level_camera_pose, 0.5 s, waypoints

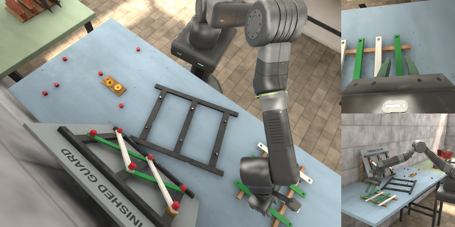R 370 670 -38, 52 75 -42, -64 0 -77, 38. Camera 1564, 5 91 40, 100 -5 0
R592667241552575458436500423038

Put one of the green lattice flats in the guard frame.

R593671240551575457436499423038
